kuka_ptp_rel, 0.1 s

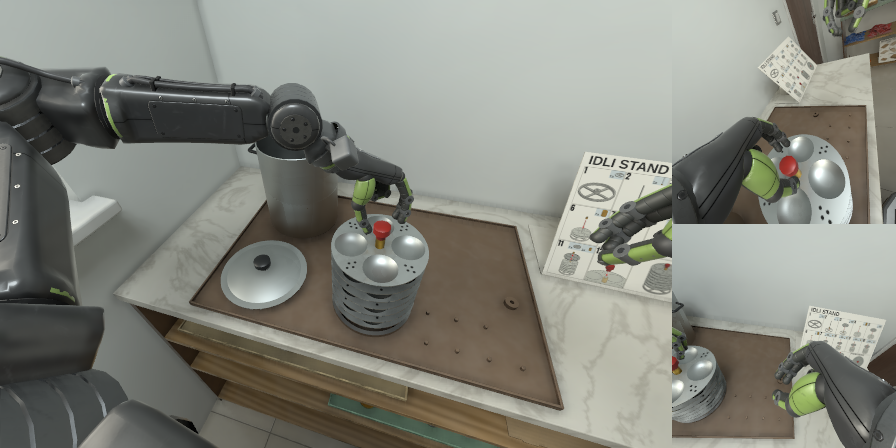R joints 110 64 -78 128 -96 79 -94, 421 -166 1203, 6 41 -91, 98 -18 -1, 14, tips 15 32 124, 24 61 125, 6 62 126, -10 40 66, -21 39 60. L joints 121 52 -114 114 106 -40 20, 456 100 1119, -7 -21 -97, -74 66 -9, 46, tips 14 -17 124, 24 -77 126, 6 -78 126, -10 -40 66, -22 -39 59. Torso joints 466. Base. Camera 99 33 1440, 67 29 -68, 40 -92 0

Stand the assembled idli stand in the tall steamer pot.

R: GRIP(14.1)
L: PTP_REL {A1 -0.41, A2 0.06, A3 -0.12, A4 -0.07, A5 -0.28, A6 0.28, A7 -0.16}
L: GRIP(45.9)
